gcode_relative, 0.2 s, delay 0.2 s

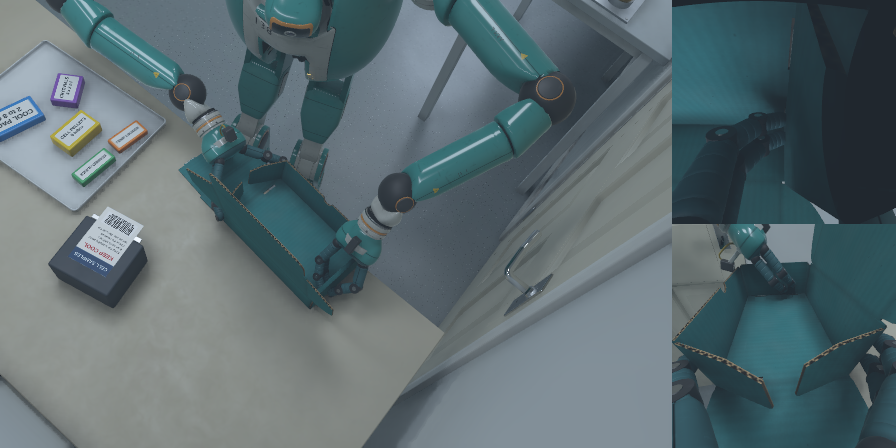R 454 74 890, 45 82 -34, 88 -47 3, 126, tips 0 -91 135, 12 90 136, -12 85 140. L 573 272 881, 58 -23 -78, 42 91 4, 4, tips 0 17 144, 12 -4 142, -12 -3 145. Base. Camera 992 248 1963, -45 0 -89, -34 93 17

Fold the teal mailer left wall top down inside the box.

T2 G91 G1 X-0.6 Y-0.2 Z-0.9 A-0.9 B-1.3 C0.0 S0.0
